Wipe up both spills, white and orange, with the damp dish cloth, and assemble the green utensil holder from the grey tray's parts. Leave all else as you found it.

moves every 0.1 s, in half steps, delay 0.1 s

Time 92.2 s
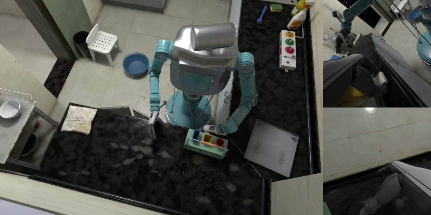C567 R501829347553547429430477433096t515488623i521606624m504606625e489829468 L580857350492598480596502472035t515480624i521430626m504429626e650823402

L511468529t500507500i500491500m500492500
L514448545t500505500i500493500m500493499
L516434552t500502500m500496499
L513424544
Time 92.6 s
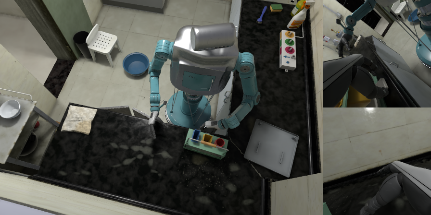C567 R501829347553547429430477433096t515488623i521606624m504606625e489829468 L582847358492598479596501472049t515486624i521422626m504422625e655822405

L510420527t500499500e507492484
L503432512
L500450504
L500472500
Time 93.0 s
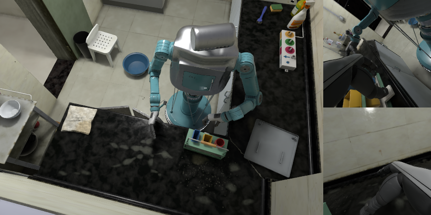C567 R501829347553547429430477433096t515488623i521606624m504606625e489829468 L583833362492598479596501472048t515485624i521422626m504421625e656820402

hold
hold
hold
hold
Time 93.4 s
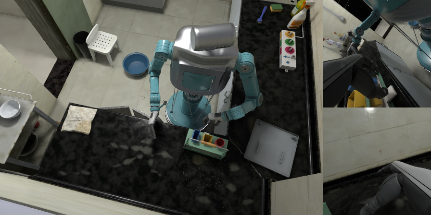C567 R501829347553547429430477433096t515488623i521606624m504606625e489829468 L583832362493598480596501472048t515485624i521422626m504421625e656820401

hold
hold
hold
hold
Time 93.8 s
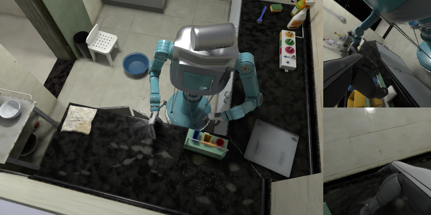C567 R501829347553547429430477433096t515488623i521606624m504606625e489829468 L583832362493598480596502472048t515485624i521422626m504421625e656820401

hold
hold
hold
hold
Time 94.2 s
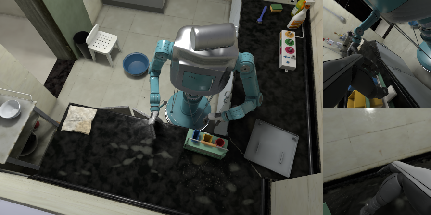C567 R501829347553547429430477433096t515488623i521606624m504606625e489829468 L583832362493598480596502472048t515485624i521422626m504421625e656820401

done
